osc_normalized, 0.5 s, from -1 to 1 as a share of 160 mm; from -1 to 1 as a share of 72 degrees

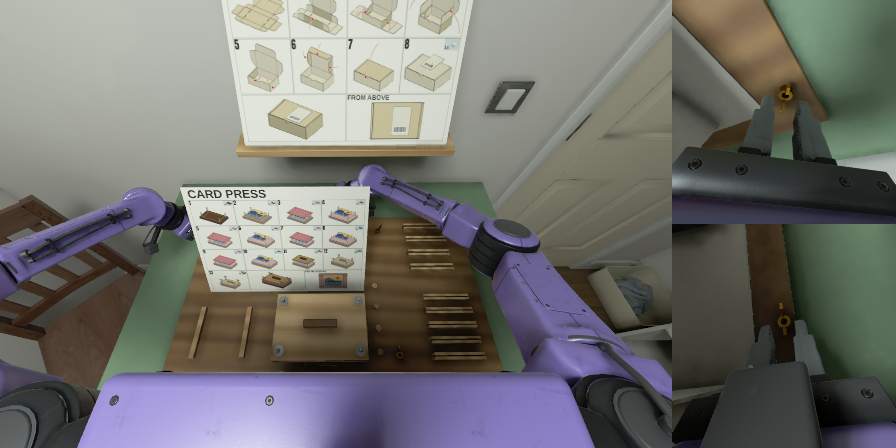R 577 50 48, -2 71 -71, 100 2 0, 24. L 508 388 50, 24 -20 -95, 64 77 0, 24. Base. Head 0 57. Camera 120 0 703, 54 0 -84, 0 -100 0

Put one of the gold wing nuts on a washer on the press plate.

[-0.002, 0.075, -0.075, 0.000, -0.006, 0.001, 1.00, 0.000, 0.000, 0.000, 0.000, 0.000, 0.000, 0.50, 0.000, 0.000, 0.000, 0.000, 0.000]
